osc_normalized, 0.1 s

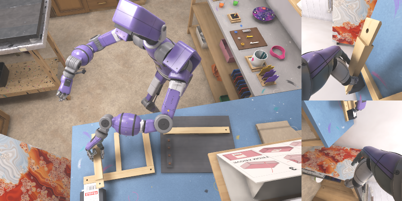R 599 -272 179, 58 -41 -71, 57 82 0, 32, tips 14 14 124, 15 79 125, 6 43 74, -10 40 66. L 669 163 112, 35 61 -71, -87 50 0, 22, tips 15 -21 124, 16 -71 125, 6 -45 63, -10 -43 56. Base. Camera 626 605 1230, -32 -38 -87, -72 69 -4

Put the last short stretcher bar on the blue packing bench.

[0.000, 0.000, 0.000, 0.000, 0.000, 0.000, 0.33, 0.000, 0.000, 0.000, 0.000, 0.000, 0.000, 0.000, 0.000, 0.000, 0.000, 0.000, 0.000, 0.000, 0.000, 0.000, 0.000, 0.000, 0.000, 0.87, 0.000, 0.000, 0.000, 0.000, 0.000, 0.000, 0.000, 0.000, 0.000, 0.000, 0.000, 0.000, 0.008, 0.021, -0.041]
